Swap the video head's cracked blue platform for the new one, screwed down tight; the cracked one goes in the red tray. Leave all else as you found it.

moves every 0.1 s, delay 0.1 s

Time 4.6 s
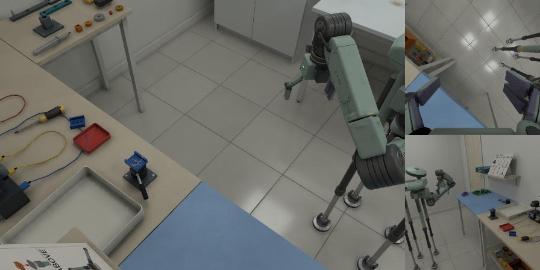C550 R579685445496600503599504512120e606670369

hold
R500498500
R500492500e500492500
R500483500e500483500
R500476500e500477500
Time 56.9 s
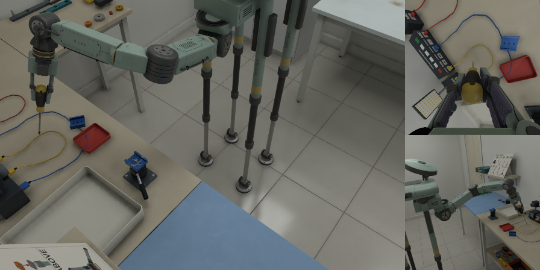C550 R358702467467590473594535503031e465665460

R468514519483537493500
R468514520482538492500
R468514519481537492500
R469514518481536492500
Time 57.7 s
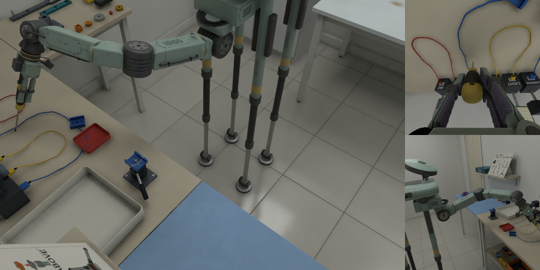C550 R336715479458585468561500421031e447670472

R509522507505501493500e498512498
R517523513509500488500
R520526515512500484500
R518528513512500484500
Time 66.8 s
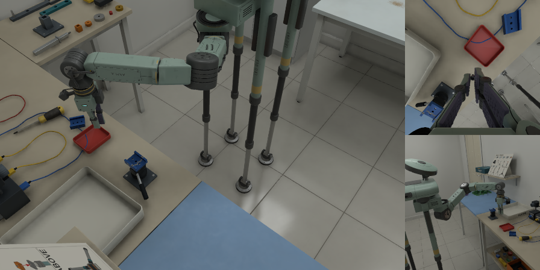C550 R403719454501600500491501600008e493663450

R464516534501493501500
R464518533501493501500
R464519533500493500500
R465519533500494500500
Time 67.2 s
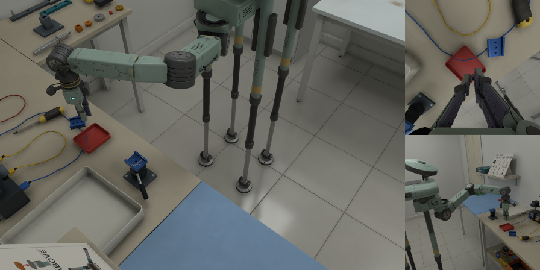C550 R389725467500600500481500598008e476665454

R467522531500494501500
R472523525500495501500
R483522515
R494519506
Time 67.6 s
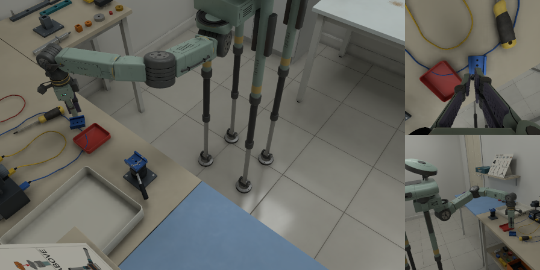C550 R376735479501600500474500596008e464670459

R500511500
R501504499
hold
hold
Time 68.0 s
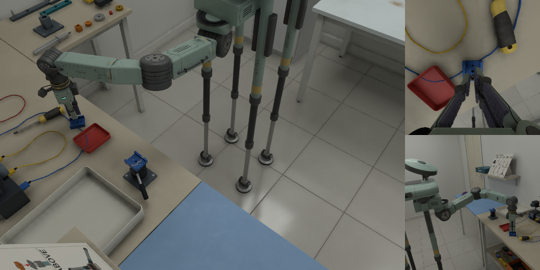C550 R376738479500600500474500597008e464672459

hold
R500506500
R499512500
R499515500
R500512500
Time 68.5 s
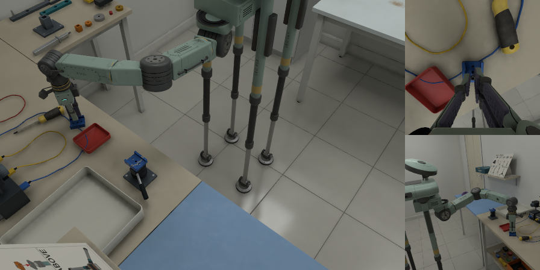C550 R376741479500600501474500597008e463673458

R501509500
R500505500
R500503500
hold
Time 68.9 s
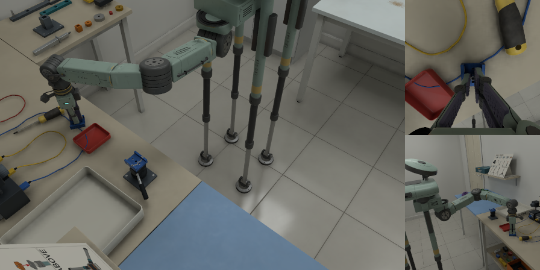C550 R376745479500600500474500597008e463675458

hold
hold
R500499500500500500505
hold
hold
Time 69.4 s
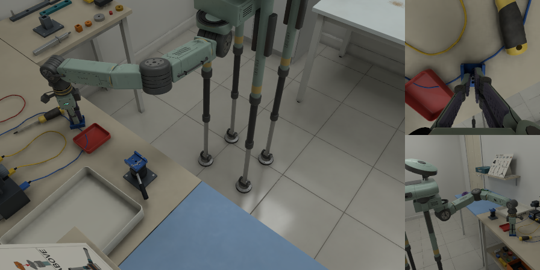C550 R376745479500600500474500597010e463675458

hold
R500502500500500500497
hold
hold
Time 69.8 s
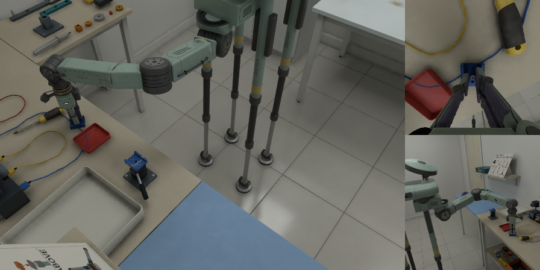C550 R376744479500600500474500597012e463674458

hold
hold
hold
R500493500
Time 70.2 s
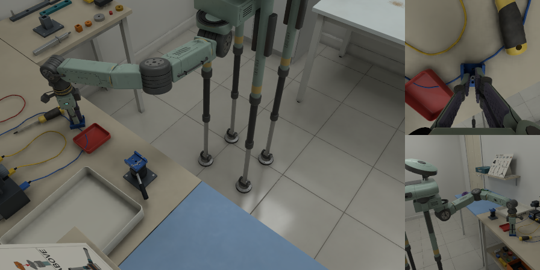C550 R376745479500600500474500597010e463675458

R500484500
R503470497498498501500
R507459494497495503500
R514453489494492506500e524478494
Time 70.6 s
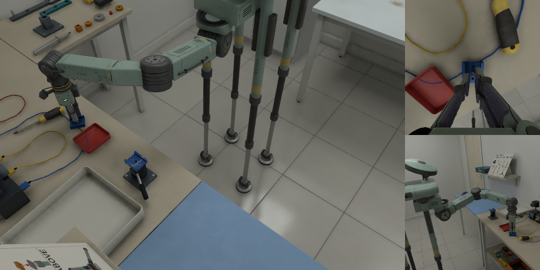C550 R377734478498600498471501596010e466668458

R521454484492489508540e533484489
R529463478492488508540e540495484
R535472474493488508540e546495484
R539483470494490508540e550503483
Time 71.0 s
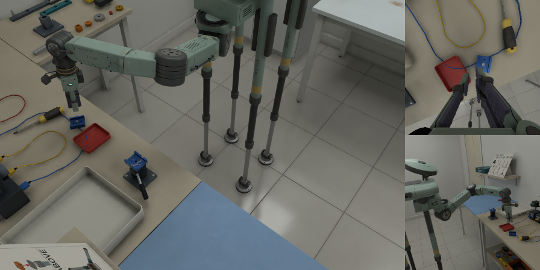C550 R388717470487598486455507589025e483664453

R543491468494491508540e554510483
R544498467495492507540e555512486
R544500467496492506537e556507492
R544501468496492506500e557505497
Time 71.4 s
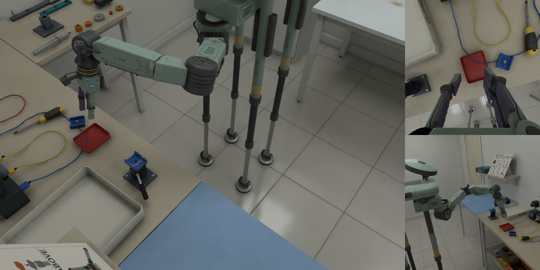C550 R407715456478595476444508582061e506667447

R544501468495492506500e556505501
R543500468495493507500e557509504
R544500468496493507500
R543499469497493508500
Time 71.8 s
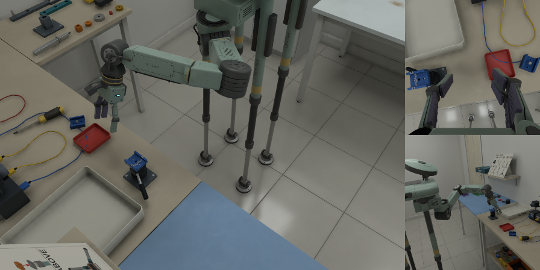C550 R423715445473591468435507576080e531671449

R544500468497492508500e557509517
R543500468496493508500e554509521
R543500469496493508500
R535500475497494506500
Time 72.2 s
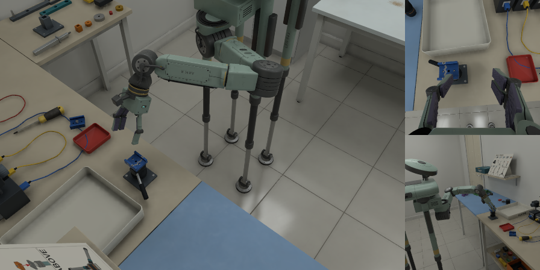C550 R442715431466585460427503568080e555677457

R526500480498495504500
R513500489499498502500
R504500496
hold
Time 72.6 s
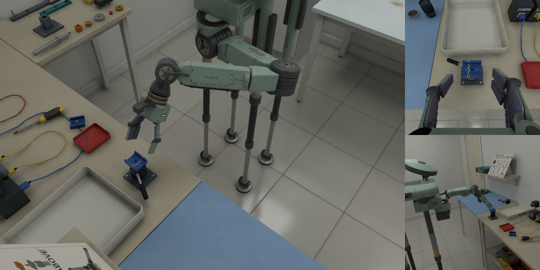C550 R451715424463582456424500565080e562680461

hold
hold
R497512497
R494523493
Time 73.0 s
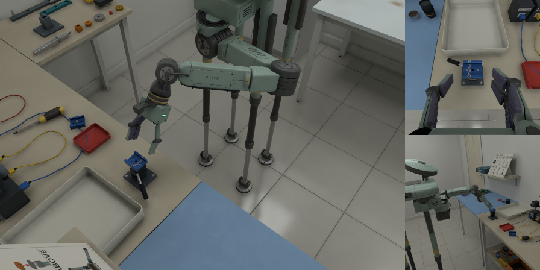C550 R451715424463582456424500564080e562681461

R493525493
R496518496
R499509499
hold
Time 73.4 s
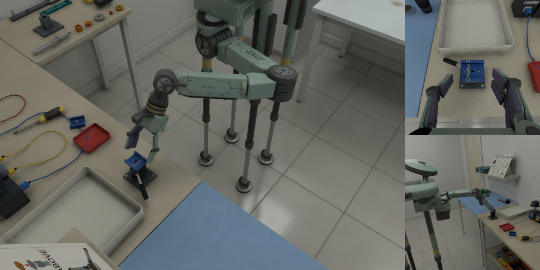C550 R449724422463582456424500564080e560685459

hold
R500500500500500500470
hold
hold
hold
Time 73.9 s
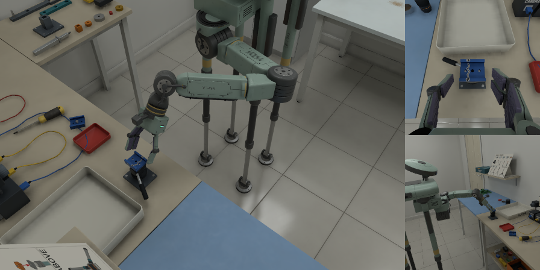C550 R449724422463582456424500564068e560685459

hold
hold
hold
hold
